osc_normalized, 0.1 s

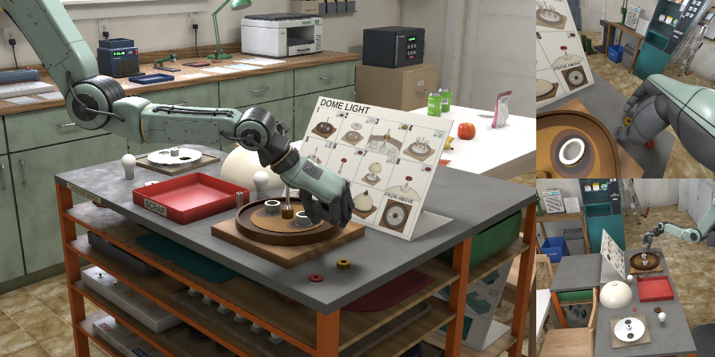R 688 -308 95, 24 24 -94, 72 -69 1, 23, tips 20 27 148, 20 86 150, 8 52 89, -14 49 79. Base. Camera 147 -1456 606, 32 90 -31, 94 -33 -1

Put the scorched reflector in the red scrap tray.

[-0.018, 0.069, 0.015, 0.003, 0.004, 0.101, 0.61, 0.000, 0.000, 0.000, 0.000, 0.000, 0.000, 0.000, 0.000, 0.000, 0.000, 0.000, 0.000, 0.000, 0.000, 0.000]
